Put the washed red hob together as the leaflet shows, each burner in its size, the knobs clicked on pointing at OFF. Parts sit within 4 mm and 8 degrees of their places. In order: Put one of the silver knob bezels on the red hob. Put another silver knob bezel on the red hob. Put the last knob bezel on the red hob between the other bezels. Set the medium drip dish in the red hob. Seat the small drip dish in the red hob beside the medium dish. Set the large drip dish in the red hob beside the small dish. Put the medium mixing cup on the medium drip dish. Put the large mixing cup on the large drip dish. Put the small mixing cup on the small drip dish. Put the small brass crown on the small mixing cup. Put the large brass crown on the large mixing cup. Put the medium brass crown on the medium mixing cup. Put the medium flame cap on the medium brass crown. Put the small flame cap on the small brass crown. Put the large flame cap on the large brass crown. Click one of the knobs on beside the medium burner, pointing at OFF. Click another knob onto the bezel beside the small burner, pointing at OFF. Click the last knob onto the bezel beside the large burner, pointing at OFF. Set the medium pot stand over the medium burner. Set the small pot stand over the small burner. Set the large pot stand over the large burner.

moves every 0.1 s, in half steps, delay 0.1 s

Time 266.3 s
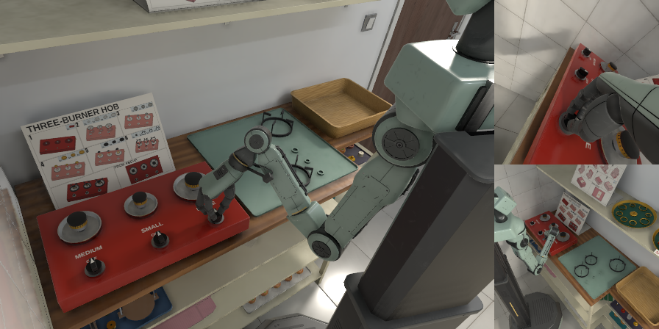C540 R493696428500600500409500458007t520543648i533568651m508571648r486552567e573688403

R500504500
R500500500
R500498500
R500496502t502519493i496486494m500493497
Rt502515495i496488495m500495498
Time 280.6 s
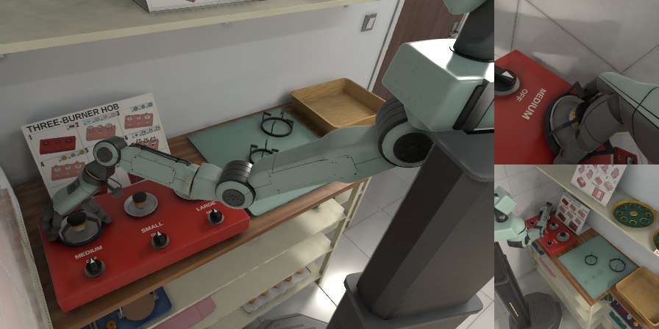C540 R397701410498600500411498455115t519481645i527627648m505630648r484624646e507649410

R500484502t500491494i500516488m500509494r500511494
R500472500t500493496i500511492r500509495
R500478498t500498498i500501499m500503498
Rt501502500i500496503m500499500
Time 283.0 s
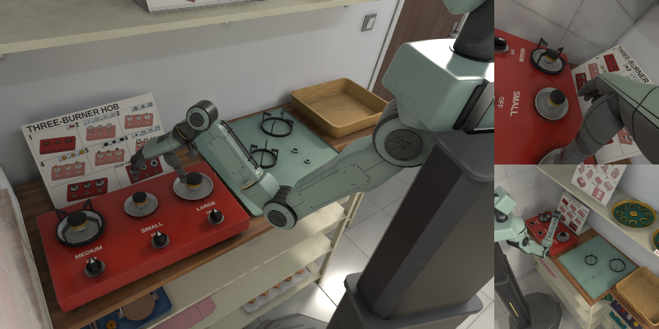C540 R450683450498600501400498506115t519484646i527628647m505629648r484630644e541676417

R587512561500524498500
R585514561500524498500
R584518564500522498500
R584520564500522498500
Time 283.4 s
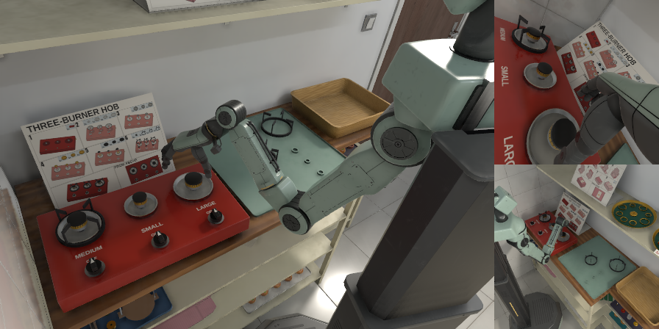C540 R469686463498600500403498524115t519484646i527628647m505629648r484630644e553681418

R584518564500524498500
R584518564500524498500
R582518564502524498500
R580518566502524498500
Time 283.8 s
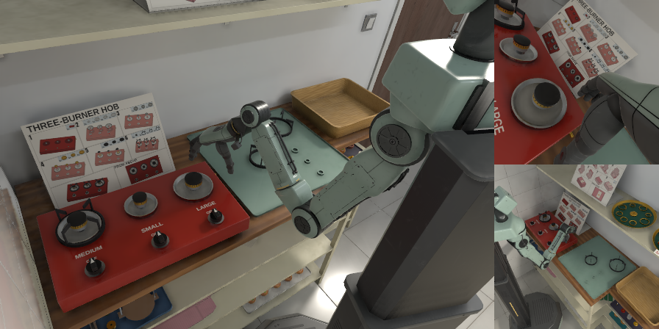C540 R487690477498600500409498541115t519484646i527628647m505629648r484630644e563684417

R578516568500524498500
R576518568500524498500
R576518570500524498500
R574516572500524498500
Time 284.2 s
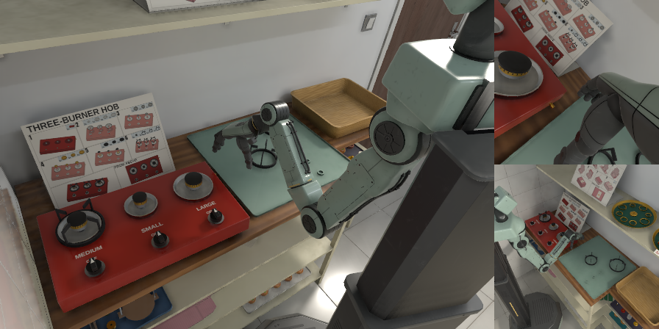C540 R505694492498600500418499558115t519484646i527628647m505629648r484630644e570685418

R572516572502524498500
R570518574502522498500
R568516576502522500500
R562518573502522500500
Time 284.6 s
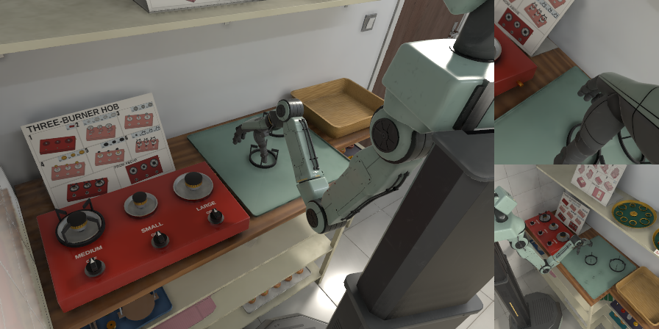C540 R521697509499600500430499571115t519484646i527628647m505629648r484630644e574685422

R556520567502520498500
R543520554502516498500
R528520539500512500500
R515512521
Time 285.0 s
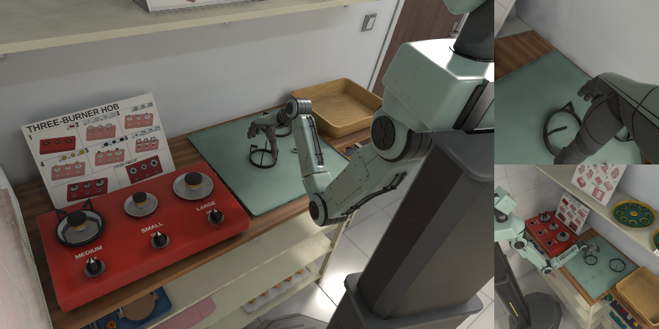C540 R532702522499600500440499580115t519484646i527628647m505629648r484630644e576683427

R504502508502502498500
hold
hold
R500516500
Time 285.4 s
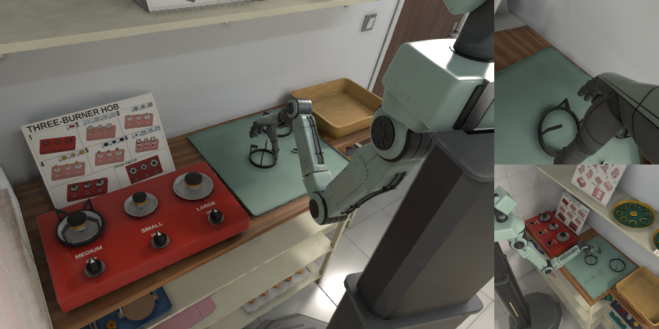C540 R534703524500600501442499581115t519484646i527628647m505629648r484630644e576683428

R500534500
R500546498
R500550500
R500546500
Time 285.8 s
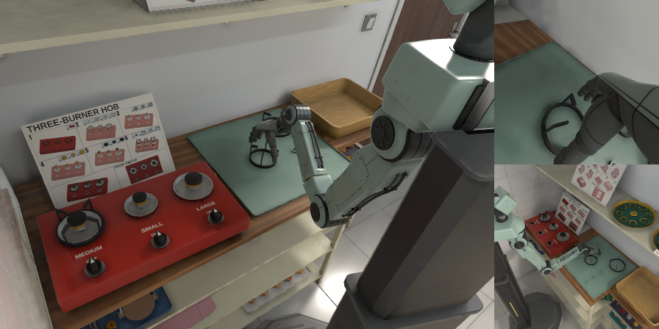C540 R533711524500600501442499581115t519484646i527628647m505629648r484630644e577684425

R500534500
R500524500
R500516498
R500508498
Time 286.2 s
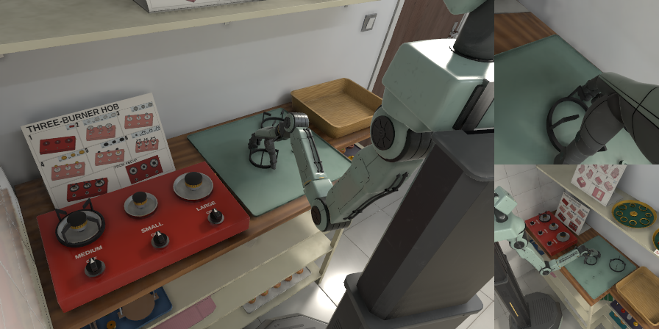C540 R533718524500600501442499581115t519484646i527628647m505629648r484630644e578685423

hold
hold
Rt500501501m500498501r500499501
Rt500505502i500497502m500494501r500495502
Rt500508503i500493503m500491501r500492502
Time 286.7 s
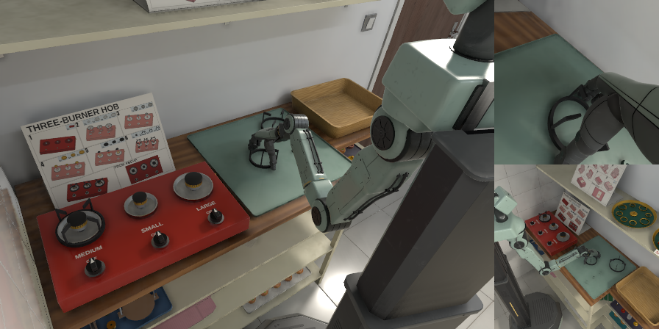C540 R533718524500600501442499581115t519484646i527628647m505628649r484629644e578685422

Rt500510502i500490503m500490501r500490501
Rt500509501i500490501m500489500r500489500
Rt500495498i500491500m500499500r500489500
Rt500498500i500499501m500499501r500497500
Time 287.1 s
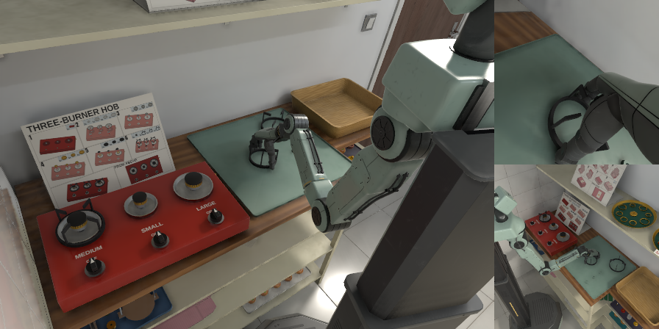C540 R533718524500600501442499581109t520491648i527619650m505619649r484616645e578685422

Rt500508503i500498502m500498501
Rt500517504i500493503m500495501
Rt500518503i500490502m500494500
R498500500t500518504i500486501m500490500r500499500
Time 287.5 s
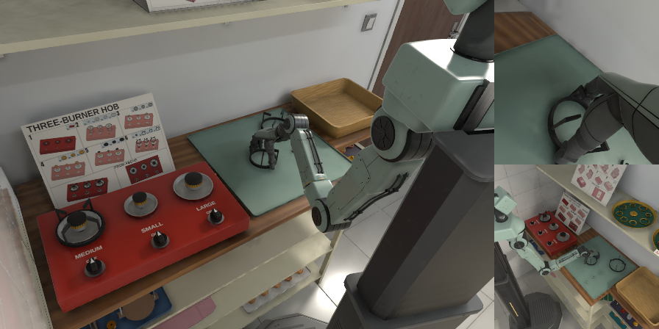C540 R534718524500600501442499581109t519491648i527618651m505619650r484615645e578685422

R494484496t500518504r500496500
R485466489
R468456472t501520504i499491501
R449460453t501512502i500494500m500496500r500497500
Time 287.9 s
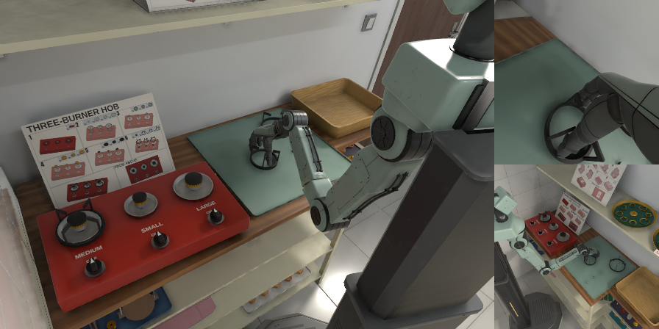C540 R531713522500600501442499581084t519505652i527606652m505610650r484612645e577685423

R435460443t500507500i500496499m500497500r500497500
R429460440r500497500
R426460436t501504499i500498500m500496500r500497500
R428458436t501504499i500497500m500496500r500501500
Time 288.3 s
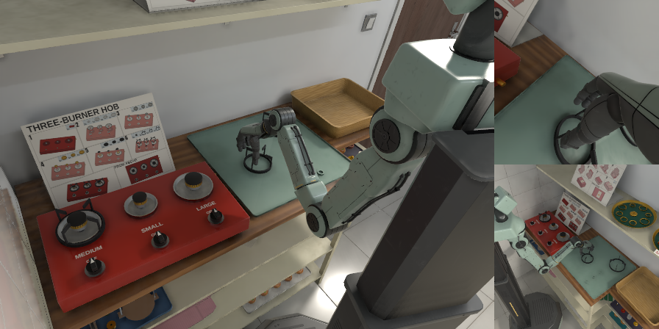C540 R517704509500600502442499581072t519514652i527601651m505607650r484608645e574685419

R428458436t500503498i500496499m500496499
R431460440t499480497i500508499m500504500
R456476462t499482497m500505500
Rt500489498
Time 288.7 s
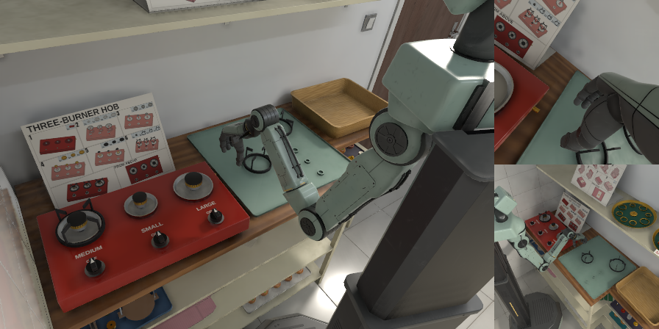C540 R501695496500600502442499581078t519507650i527603650m505606650r484609645e568685416

Rt500501500i500500499m500499500
R502500502500500500500t501500500i500504500m500503500r500503500
R506492504500502500500t500495500i500507500m500506500r500506500
R517482511500506500500t500491500i500511500m500510500r500509500
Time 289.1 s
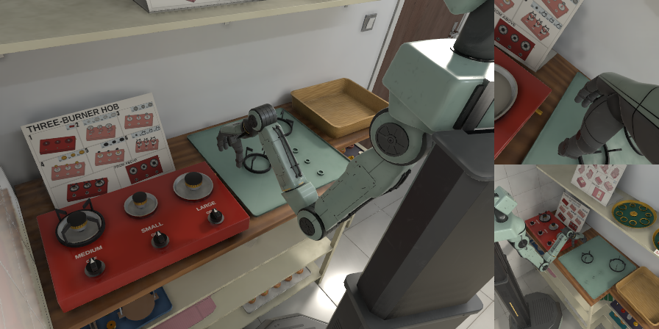C540 R501695495500600501442499582089t520502649i527610650m505610650r484611645e567685416

R533490526500510500500t500490500i500511500m500511500r500510500
R552508541500514500500t500490499m500511500r500510500
R565520551500518500500t500490497i500509497m500511498r500511498
R569524554500520500500t500493497
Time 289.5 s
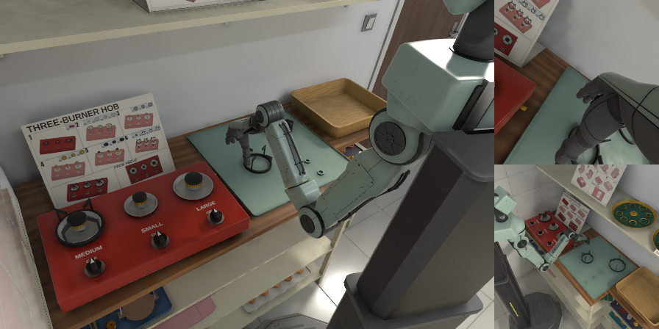C540 R510694502500600501450499587114t520490648i527623650m505623650r484624646e568685418

R567524552500520500500
R563524547500518500500
R550524537500514500500
R536524528500510500500
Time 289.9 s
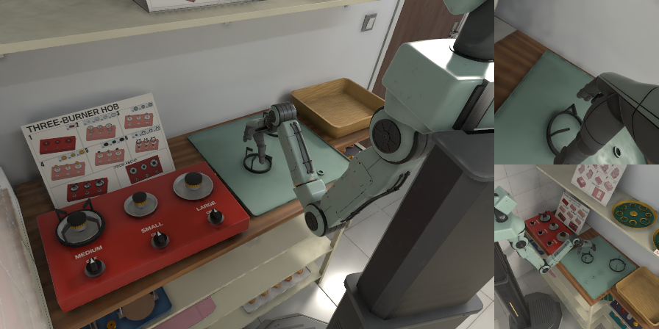C540 R524700513499600500463499593115t519484646i527623650m505629648r484630644e573685420

R519516515502506500500
R506506504
hold
R498500500
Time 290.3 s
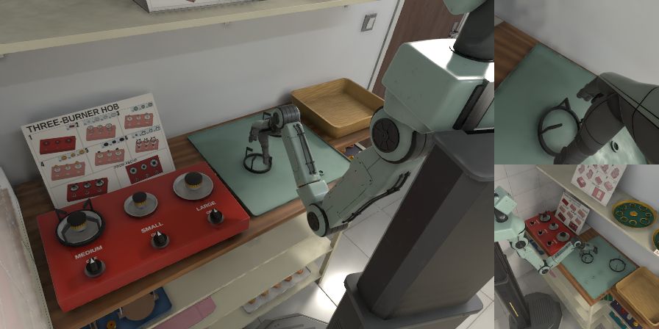C540 R528703516499600501466499594115t519484646i527623650m505629648r484630644e574685419

hold
R500510500
R498526500500500498500
R498542498
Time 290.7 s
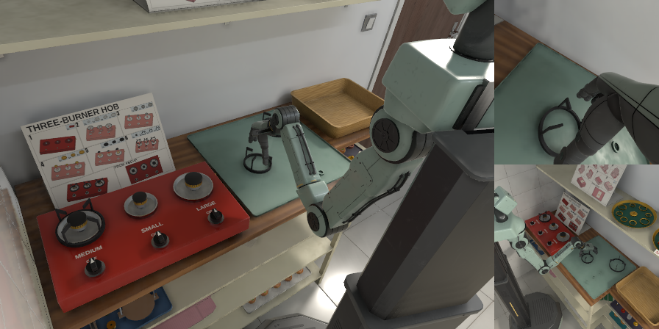C540 R528705516500600501466499594115t519484646i527623650m505629648r484630644e574685419

R500550498
R502548500
R500536500
R500526500
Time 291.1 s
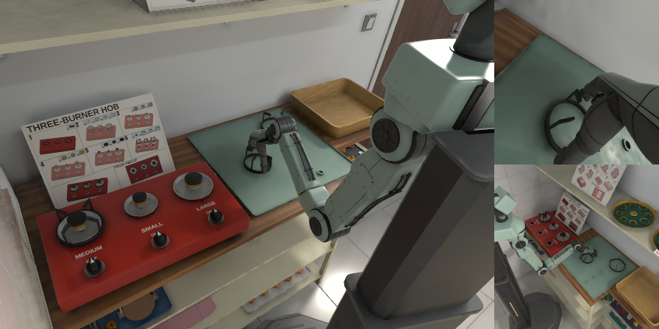C540 R528715516500600501466499594115t519484646i527623650m505629648r484630644e576686416

R500520500
R500510500
hold
hold
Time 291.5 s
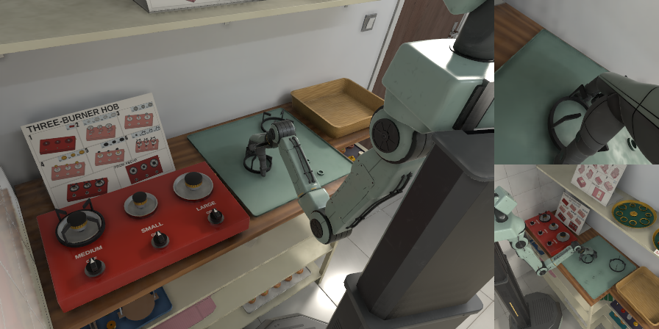C540 R528718516500600501466499594115t519484646i527623650m505629648r484630644e576687414

Rt500502501i500498500m500498501r500498501
Rt500506503i500494501m500494502r500494502
Rt500509503i500492500m500491502r500491502
Rt500511502i500505499m500489501r500489501
Rt500499499m500489500r500489500
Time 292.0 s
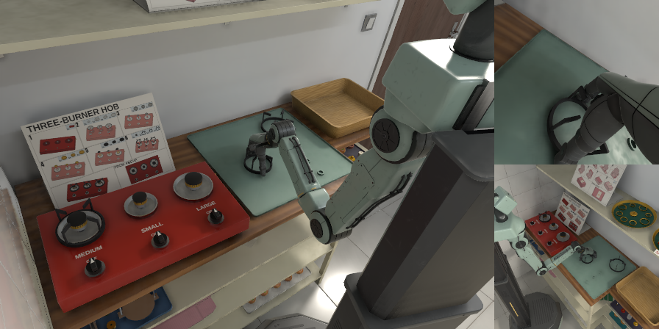C540 R528718516500600501466499594113t519487647i527617651m505622650r484622646e576687414

Rm500489500r500489500
Rt500509502i500495501m500499500r500499500
Rt500522505i500492502
Rt500530505i500490502m500500501
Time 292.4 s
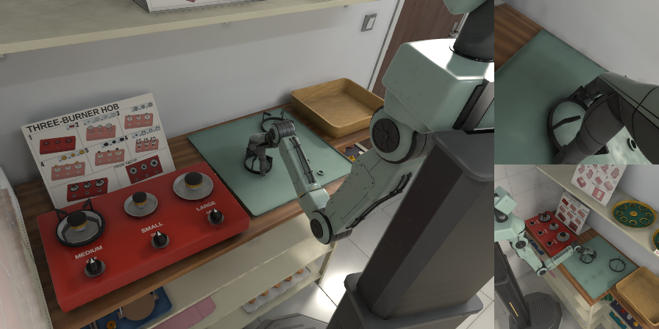C540 R528718516500600501466499594110t520488647i527618651m505617650r484613646e576687414

Rt500525504m501496501
Rt501523503m501494500
Ri500490502
Rm500494500
hold
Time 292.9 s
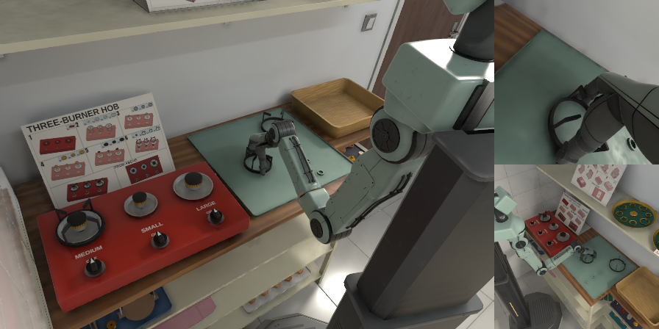C540 R528718516500600501466499594108t518491648i528618651m505619650r484615646e576687414

hold
R494484494
R485466487500498500500
R467454474500496500500t503522503i499492501
R448456457500494500500t500513500i500499499m500497500r500499500
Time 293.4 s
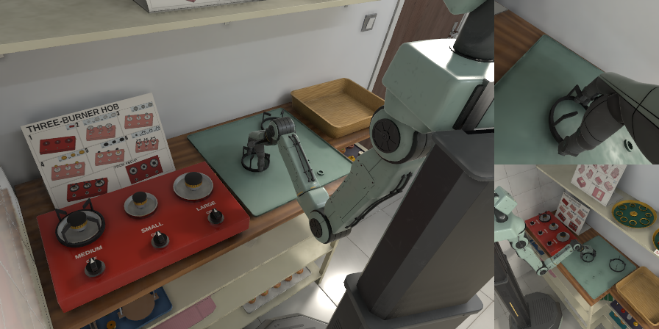C540 R525713514500600501465499594082t520509651i527606654m505615650r484616645e576687415

R435454443500494500500t500506499i500501498m500498500r500497500
R430454436500494500500m500497500
R428452434500492500500t500504499i500499498m500496500r500497500
R430452432498492500500t501506499i500495499m500494500r500497500
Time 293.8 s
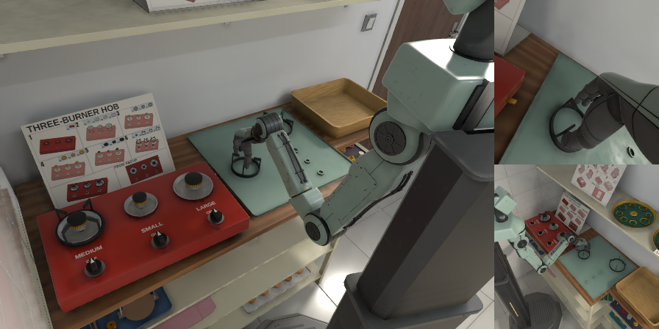C540 R511703501500600502461498592073t520517650i527606652m505612650r484613645e572687413

R432452432498492500500t500507498i500493498m500492499
R432452432498492500500t499484499i501505498m500500499r500498500
R447460445m500503500
R475482475
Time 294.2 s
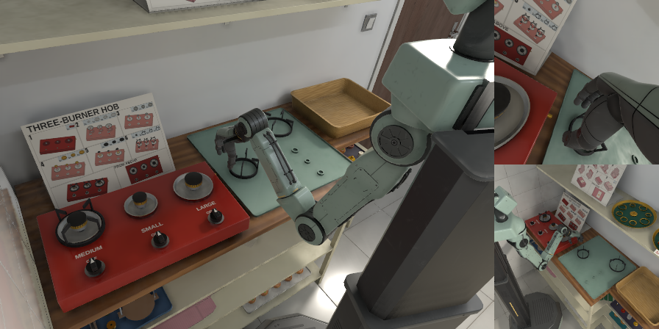C540 R496692486500600502456499590071t519514649i527604650m505606649r484610645e565685413

Ri500503500
R502500502498498502500
hold
R500500500500500500500
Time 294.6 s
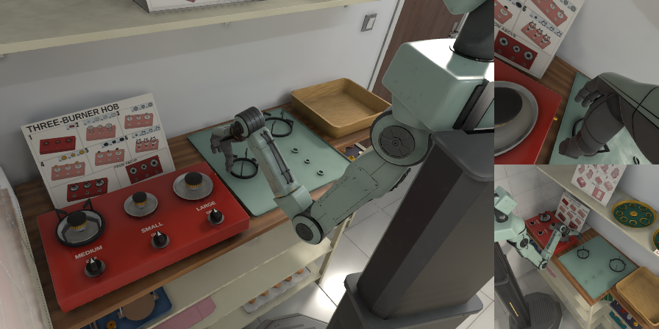C540 R494691484500600501455499589086t519504649i527609650m505609650r484610645e563685413

hold
hold
R509492510500498500500t501498500i500501500m500501500r500501500
R519488521500494500500t501495500i500504500m500504500r500504500
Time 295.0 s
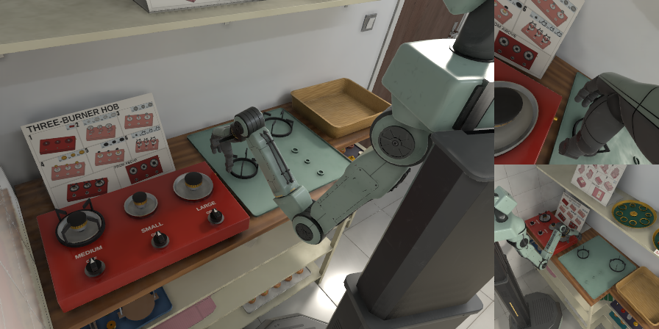C540 R494691485500600501455499589086t519504649i527609650m505609650r484610645e563685413

R530504534500492500500t500492500i500508500m500508500r500507500
R541524546500490500500t500490500i500510500m500510500r500510500
R549534553500486500500t500489499m500511500r500511500
R551536557500486500500t500490498i500510498m500511499r500511499
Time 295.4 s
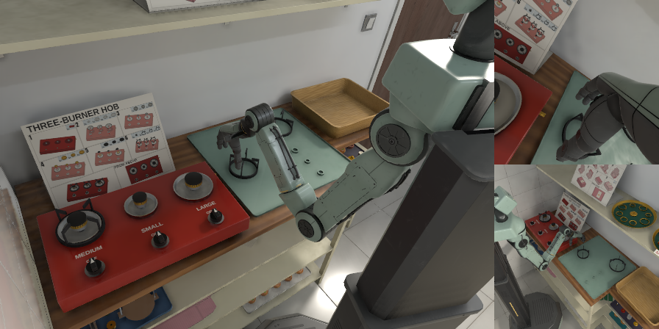C540 R502693493500600501449499586106t519494649i528619650m505618650r484619646e566685415

R549536555500488502500t500492497i500508497m500509498r500509498
R543534550500488502500r500505498
R534528538502490500500
R523522525502494500500
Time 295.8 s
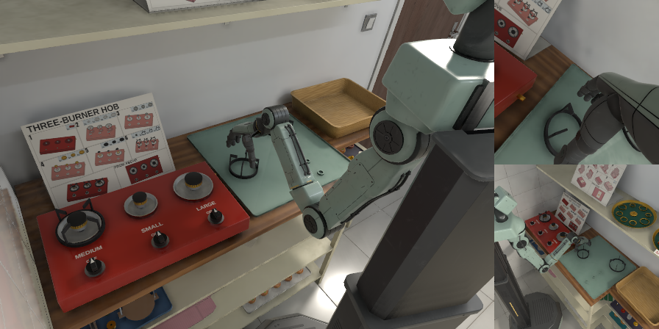C540 R512701505499600500440499580115t519485646i528628647m505629648r484629644e571685418

R511514511
R504504504
hold
hold
R498514500500498498500
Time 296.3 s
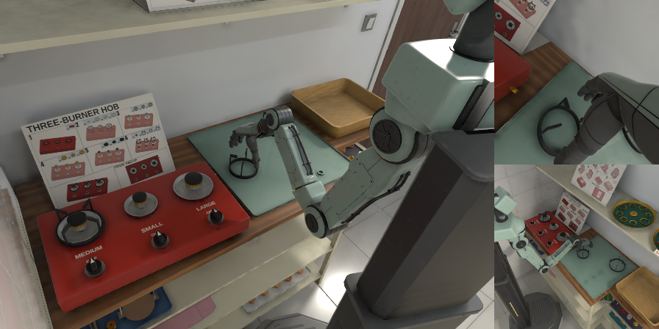C540 R514703507499600501439499579115t519484646i528628647m505629648r484630644e573685418

R500532500500496498500
R500546500500496500500
R500550500
R500544498
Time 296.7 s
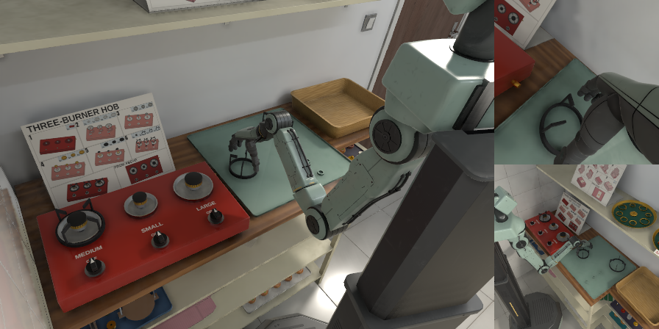C540 R514709507500600500437499578115t519484646i528628647m505629648r484630644e574686417

R500534498
R500524500
R500516500
R500508500
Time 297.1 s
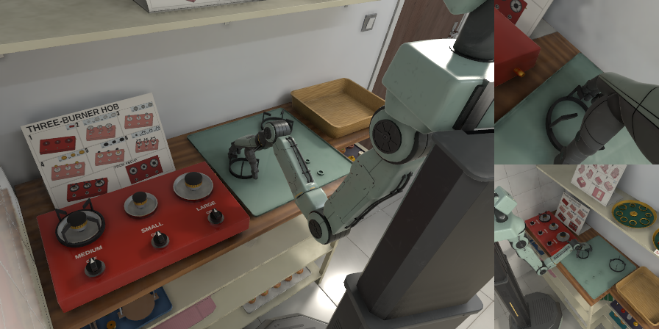C540 R514717507500600500437499578115t519484646i528628647m505629648r484630644e575687414

hold
hold
Rt500502501m500498501r500499501
Rt500505502i500497502m500495502r500495502
Rt500508503i500493503m500492502r500492502
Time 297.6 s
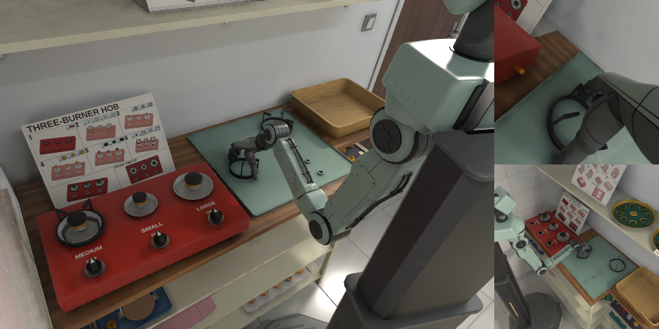C540 R514718507500600501437499578115t519484646i528628647m505628648r484629644e575687414

Rt500510502i500490502m500490501r500490501
Rt500509501i500490501m500494500r500494500
Rt500495499i500497500m500495500r500495500
Rt500498500i500497501m500499500r500496500
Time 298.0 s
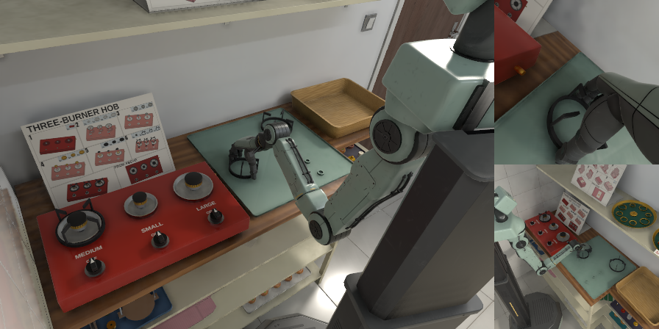C540 R514718507499600501437499578110t519491648i528620649m505621649r484619645e575687414

Rt500507502i499494502m500497501
Rt500517503i499490502m500495501
Rt500517503i499489502m500494501
Rt501518504i500486502m500492500r500499500
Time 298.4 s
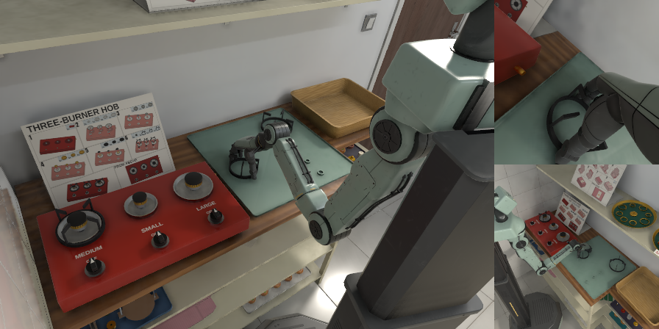C540 R514718507499600501437499578109t519491648i527619650m505620650r484616645e575687414

Rt501519504i500484501m500490500r500495500
hold
hold
R500500500
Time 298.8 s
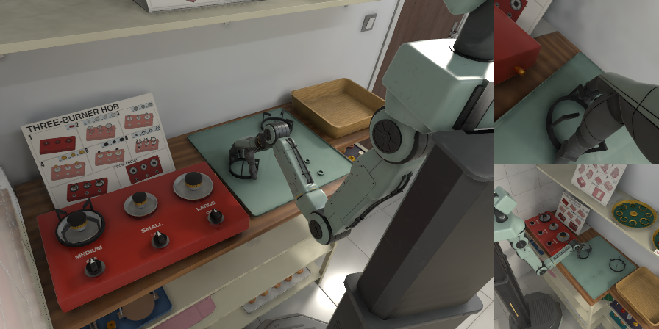C540 R514718507499600501437499578109t519489648i528617650m505618649r484611645e575687414

R500498500
R500496500
R500490500
R500478500
R500468500
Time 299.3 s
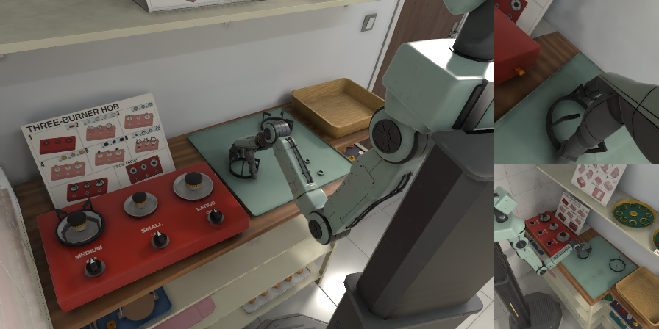C540 R514717507500600500437499578108t519489648i528616650m505617650r484611645e575687414

R500472500
R500486500
R500494500
hold
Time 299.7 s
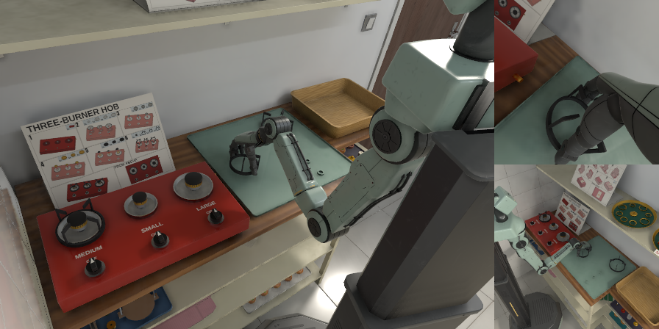C540 R514713507500600501437499578108t519489648i528616650m505617650r484611645e574686415

hold
hold
R500494500
R500488500
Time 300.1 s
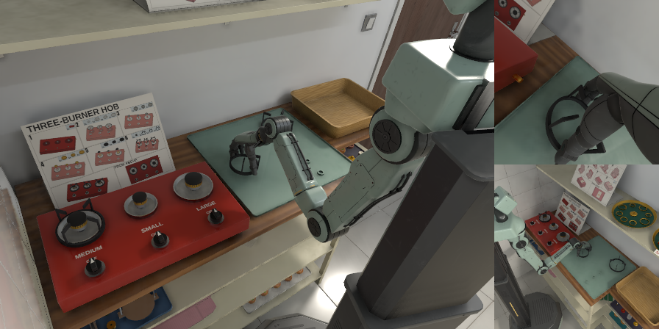C540 R514712507500600501437499578107t519490648i528616650m505616650r484611645e574686415

R500484498t500515501m500496500r500505500
R500478498t500490497i500511499m500505500
R500476498
R500486500
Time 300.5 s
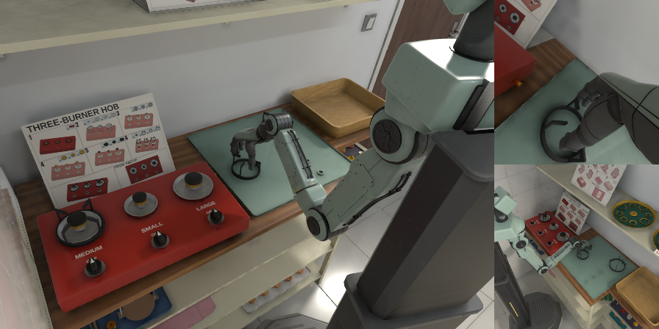C540 R514708507499600501437499578086t520506651i527609651m505612650r484615645e574686416

hold
R500500500t499496499i500502500m500503500r500502500
Ri501508498m500509499r500509498
Ri501509498r499509498
